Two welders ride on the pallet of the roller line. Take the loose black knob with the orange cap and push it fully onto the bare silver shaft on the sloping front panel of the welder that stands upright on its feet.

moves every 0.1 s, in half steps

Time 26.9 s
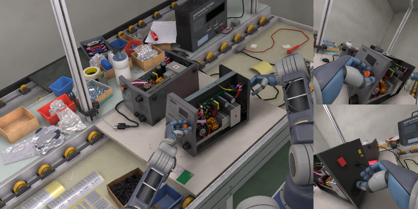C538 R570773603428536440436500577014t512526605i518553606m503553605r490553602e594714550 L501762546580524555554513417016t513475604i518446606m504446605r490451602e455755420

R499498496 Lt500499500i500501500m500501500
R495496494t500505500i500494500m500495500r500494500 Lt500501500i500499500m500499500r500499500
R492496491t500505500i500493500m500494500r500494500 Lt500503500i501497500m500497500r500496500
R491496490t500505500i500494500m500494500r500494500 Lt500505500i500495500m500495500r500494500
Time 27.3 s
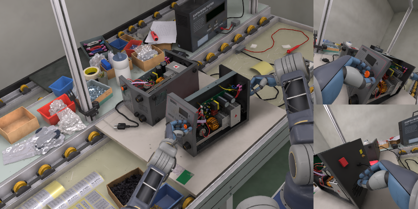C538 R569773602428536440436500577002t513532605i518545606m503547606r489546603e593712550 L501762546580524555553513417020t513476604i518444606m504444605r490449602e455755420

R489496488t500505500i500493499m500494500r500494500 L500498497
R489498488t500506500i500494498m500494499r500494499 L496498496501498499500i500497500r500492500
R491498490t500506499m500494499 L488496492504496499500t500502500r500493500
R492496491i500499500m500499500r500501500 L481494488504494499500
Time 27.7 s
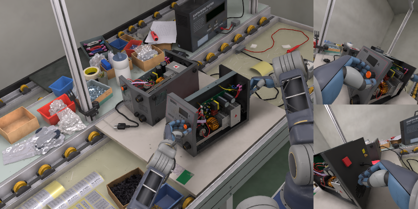C538 R566773600428536440436500577000t512535605i518542605m503540606r489539602e592710550 L499762545579522557555514418027t513480604i518440606m503441605r489441602e455757419

R493496493t501504499i499499500 L479494492503494497500
R493498493t500503499r500503500 L479496500503496497500
R495498494m500500499 L483496511m500499500
R495498494t500502499 L485496516
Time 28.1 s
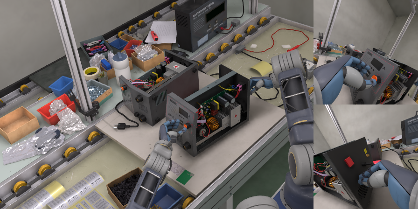C538 R565773599428536440436500577000t512535605i518543606m503542606r489542602e590709549 L495761546578520559557515419028t512481604i518440606m503441605r489440602e455757417

R496498493 L495498515
R495498494t501503499 L504498510
R493498493t501504499 L510500508
R488498490 L515502508
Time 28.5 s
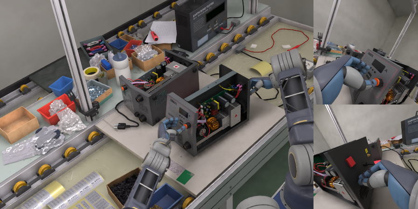C538 R564773598428536441437500577000t512534605i517542605m503542605r489542602e590708549 L494761548578520559557515419030t513482604i518440606m503440605r489440602e455756420

R484498485 L521504511
R480500483 L525504512
R477500481 L529506514t500498501
R474500478 L530506516
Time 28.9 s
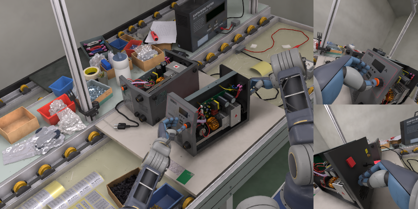C538 R564772598427537442438500578000t511534605i517540605m503542605r489542602e590707549 L494761548578520559557515419030t513482604i518440606m503440605r489440602e455755420

Rt501504499e473494497 L532506514t500497501
R474500480i501502501
R477500483 L528504510
R484500488 L524502505
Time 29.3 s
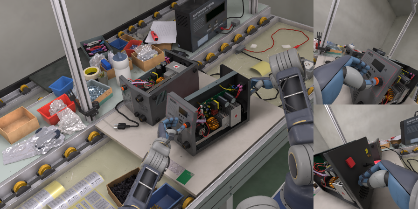C538 R564772598428536441437500578000t511533606i517540605m503542605r489542602e589707549 L494761548579521558557514419027t512480604i518440606m503440605r489440602e455754421

R489500491 L515500502
R496500496 L509500498
R504498502 L503498494t501502501
R510498505t501504498 L499496490
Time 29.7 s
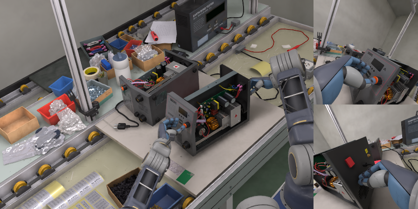C538 R565773599428536440436500577000t512534605i518543606m503542605r489542602e589708549 L494761547578521559557515419026t513478605i518440606m503440605r489440602e455755420

R512498508 L502496482t500504501
R512498508 L508498476t500502500
R511498506t501505499i500498499m500499500 L512500478
R508498503t501506499i500497499 L512500484
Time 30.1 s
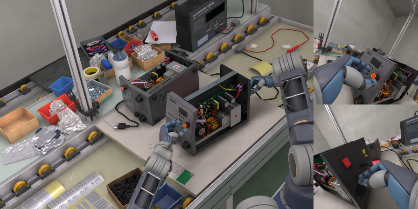C538 R567773600428536440436500577000t512535605i518543606m503542605r489542602e591710550 L496761543578521559557515419028t513481605i518440606m503440605r489440602e455757416

R506498500
Rt501505499
Rt501503499i500498499
Rt501502499
hold
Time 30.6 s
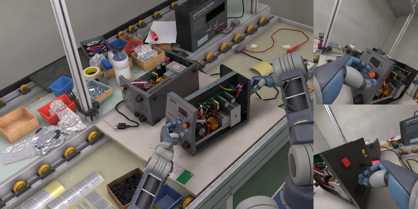C538 R567773600428536440436500577000t512536605i519543606m503542606r489542602e592711550 L496761543578521559557515419028t513481605i518440606m503440605r489440602e455758415

Rt501504499
Rt501505499i499497499
Rt501506499
Rt501504499 L504498502
L505498506
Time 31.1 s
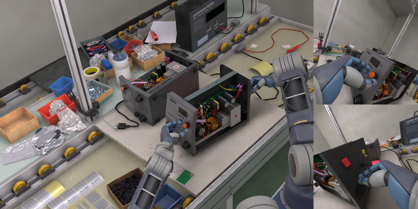C538 R567773600428536440436500577000t512536605i518543606m503542606r489542602e592711550 L497761543578521559557515419028t513481605i518440606m503440605r489440602e455758416

Rt501503499 L511500512
L516502515
L515502513
R501498499 L511502509
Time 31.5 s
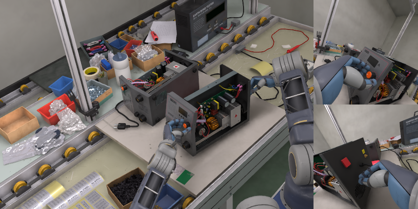C538 R567773600428536440436500577000t512536605i518543606m503542606r489542602e592711550 L499762547578521559557515419028t513481605i518440606m503440605r489440602e456761419

hold
hold
hold
Ri500498499 Lt500494500i500506500m500510501r500506500
hold
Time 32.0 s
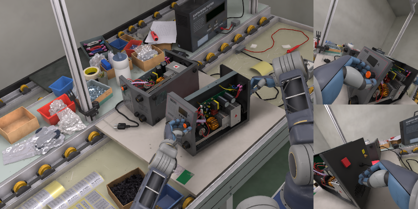C538 R567773600428536440436500577000t512536605i518543606m503542606r489542602e592711550 L500762547578521559557515419023t513479605i518443606m503444606r489442603e457762420

Lt500494500i499506500m500505500r500506500
Rt501504499i499497499 Lt500499499i499506499m500504499r500506500
Lt500495499i500502499m500502499r500508500
L501498499t500491498i500504499m500503499
